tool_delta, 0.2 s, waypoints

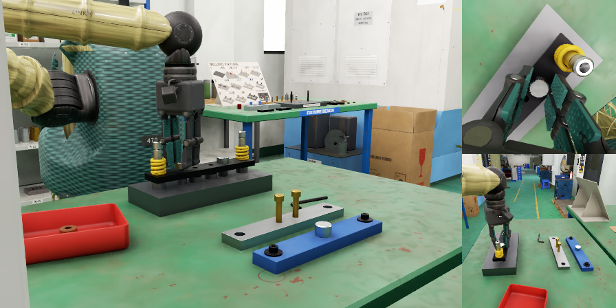R -97 184 906, 0 100 0, -89 0 46, 29. Base. Camera 1125, 0 19 98, 100 0 0

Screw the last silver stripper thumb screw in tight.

R501500501500500403500 B500500500
